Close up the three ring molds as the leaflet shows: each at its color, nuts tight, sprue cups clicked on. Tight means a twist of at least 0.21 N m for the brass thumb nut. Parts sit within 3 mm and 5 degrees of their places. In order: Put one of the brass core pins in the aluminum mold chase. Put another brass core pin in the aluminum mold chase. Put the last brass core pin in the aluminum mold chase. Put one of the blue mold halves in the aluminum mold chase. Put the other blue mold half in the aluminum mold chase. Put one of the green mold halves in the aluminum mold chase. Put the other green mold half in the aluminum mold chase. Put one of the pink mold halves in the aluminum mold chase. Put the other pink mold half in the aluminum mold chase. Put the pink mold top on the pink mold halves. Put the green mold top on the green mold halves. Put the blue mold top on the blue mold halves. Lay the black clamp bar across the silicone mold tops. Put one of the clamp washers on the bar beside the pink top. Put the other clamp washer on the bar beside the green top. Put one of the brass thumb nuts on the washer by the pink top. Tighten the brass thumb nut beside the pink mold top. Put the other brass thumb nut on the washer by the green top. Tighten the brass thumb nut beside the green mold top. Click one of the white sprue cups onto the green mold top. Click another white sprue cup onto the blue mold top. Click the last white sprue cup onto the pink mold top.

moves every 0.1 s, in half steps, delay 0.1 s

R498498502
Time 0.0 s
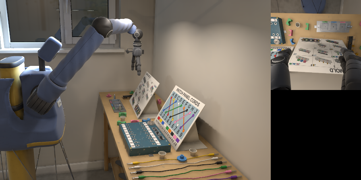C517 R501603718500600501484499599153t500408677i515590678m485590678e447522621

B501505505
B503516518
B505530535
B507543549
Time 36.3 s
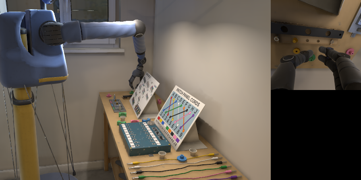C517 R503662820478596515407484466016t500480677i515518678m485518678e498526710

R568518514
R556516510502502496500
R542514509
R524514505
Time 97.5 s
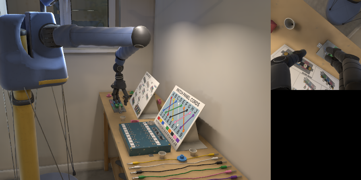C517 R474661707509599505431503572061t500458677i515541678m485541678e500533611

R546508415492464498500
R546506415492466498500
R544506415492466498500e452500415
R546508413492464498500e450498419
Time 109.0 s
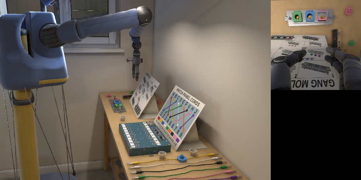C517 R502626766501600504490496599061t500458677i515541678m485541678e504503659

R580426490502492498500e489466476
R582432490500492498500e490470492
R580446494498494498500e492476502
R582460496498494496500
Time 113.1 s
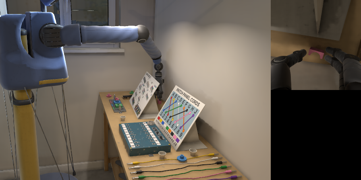C517 R551672773502599490477510597061t500458677i515541678m485541678e504535695

R496518500
R498510500
R498504500
hold
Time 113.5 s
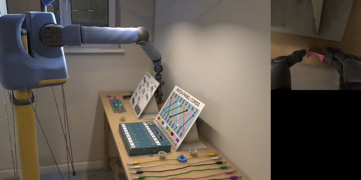C517 R551676773502599490477510597061t500458677i515541678m485541678e504538696

hold
Rt500506499i500495500m500495500
hold
hold
Rt500499500i500495500m500500501
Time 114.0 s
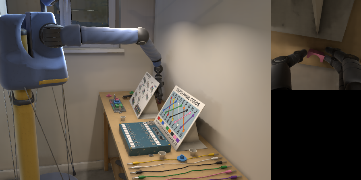C517 R551677773502599490477510597054t500462676i515538678m485538678e504538696

Rt500501500i500499500m500499500
Rt500505499i500497499m500496499
Rt500509498i500496499m500493498
Rt500510498i500495499m500492498
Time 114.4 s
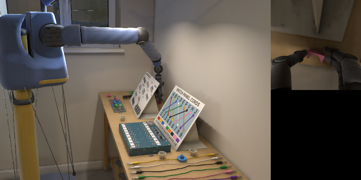C517 R551677773502599490477510597052t500462676i515535678m485537678e504538696

Rt500509498i500495499m500491498
Rm500489498
Rt500508499i500497500
hold
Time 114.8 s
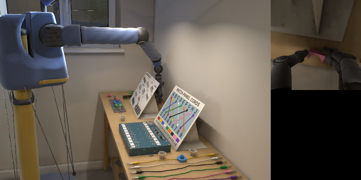C517 R551677773502599490477510597047t500465676i515530677m485538678e504538696

Rm500488498
R498490500
R498478500
R498464498
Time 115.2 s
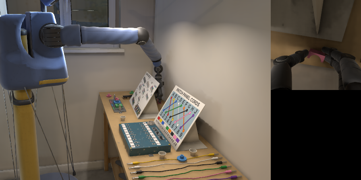C517 R551676773502599490477510597045t500465676i515528677m485538678e504538696

R498454492
R502450486
R505450478e502472488
R509450474
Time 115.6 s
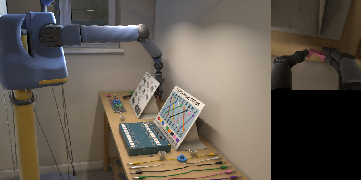C517 R551668771503599490477510597045t500465676i515528677m485538678e504532692

R509450472
R509452472
R509452472
R505450476
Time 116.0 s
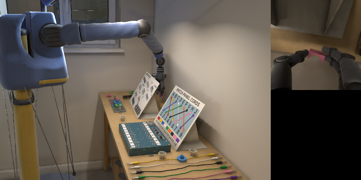C517 R553659766503600491477510597045t500465676i515528677m485538678e505524685

R503446480502500502500
R496446484506500502500
R488446488508500502500e501470462
R484444490508500502500
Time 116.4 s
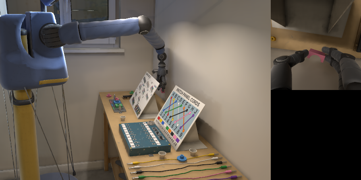C517 R555647760502600493477507597045t500465676i515528677m485538678e506518677

R484442496508500502500
R486444498510500504500
R492444498510500504500
R496444498510500502500
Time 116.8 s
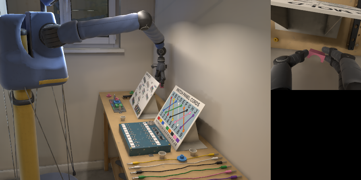C517 R552637759501600499477502597045t500465676i515528677m485538678e506511667

R496444500510502502500
R496442500510500502500
R498442500508500502500e495478478
R496442500506500502500
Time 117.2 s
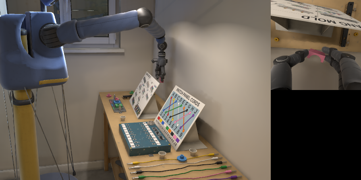C517 R552624759500600507477493597045t500465676i515528677m485538678e505507658

R496442502
R496442500
R494446500
R482452501
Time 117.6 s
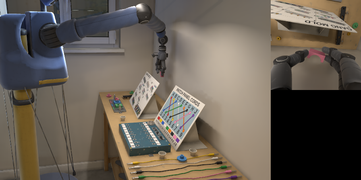C517 R552614759500599510477490597045t500465676i515528677m485538678e503501655

R460464501e494482490
R434472498e493484478
R410476497e495488470
R398482497e497494470
